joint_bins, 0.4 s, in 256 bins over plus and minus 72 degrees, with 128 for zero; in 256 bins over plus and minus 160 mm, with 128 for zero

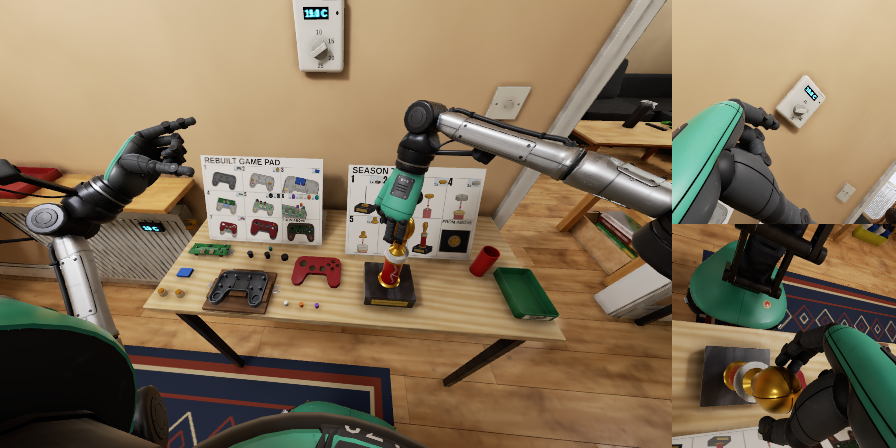R joints 90 20 -87 77 103 -96 -101, 479 -42 272, 33 -13 -93, -87 34 -36, 53, tips 15 13 124, 24 81 126, 6 81 126, -10 41 60, -22 40 54. L joints 2 14 47 117 104 -65 18, 413 366 450, 42 -91 8, -83 -42 -37, 72, tips 15 12 123, 15 -105 124, 6 -43 75, -10 -40 66, -22 -39 60. Torso joints 341. Base. Camera 98 19 626, 70 17 -70, 23 -97 -1

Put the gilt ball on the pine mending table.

130 136 125 135 124 150 213 143 128 128 128 128 128 128 128 127 128 128 128 129 128 127 129 128 128 128 128 128 128 128 190 128 128 128 128 128 128 128 128 128 128 128 128 128 128 128 127 128 128 128
